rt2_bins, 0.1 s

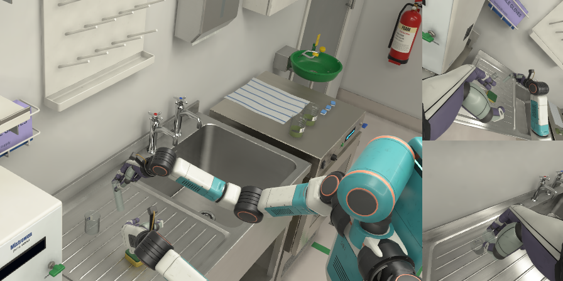R 610 -588 216, 61 10 -79, 0 -99 -13, 21, tips 15 27 123, 23 63 123, 6 63 123, -7 28 64, -17 30 57. L 572 -193 397, -55 -76 -34, -82 41 40, 52, tips 15 -14 122, 24 -81 123, 6 -81 123, -8 -31 78, -18 -32 70. Camera 811 1020 1511, -25 -80 -55, -97 21 13

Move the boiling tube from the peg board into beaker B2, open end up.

0 141 125 126 122 119 128 239 128 128 128 128 128 128 128 128 128 128 128 128 128 128 128 128 128 128 128 128 128 112 128 128 128 128 128 128 128 128 128 128 128 128 128 128 128
